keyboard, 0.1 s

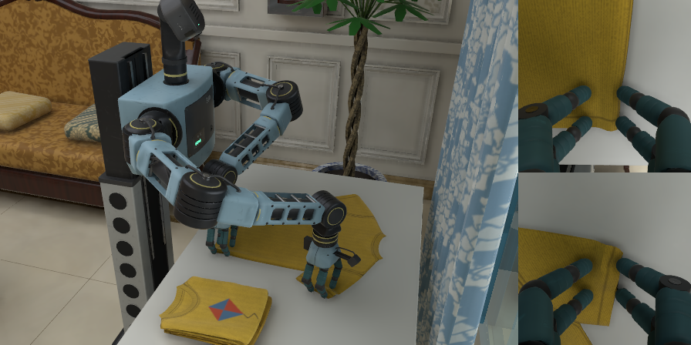R 154 847 993, 1 100 0, -60 1 -80, 23, tips 19 -20 131, 19 20 131, -19 20 131, -19 -21 131. L -96 847 1153, 0 100 1, -29 1 -96, 25, tips 19 20 131, 19 -21 131, -19 -21 131, -19 20 131. Base. Camera 1623, 0 47 88, 100 0 0

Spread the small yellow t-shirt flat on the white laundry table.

R> d1 w1 x9 thumb 0 1 0 middle 0 -2 0 ring 0 1 0 L> w1 x9 thumb 0 -1 0 index 0 1 0 middle 0 1 0 ring 0 -1 0
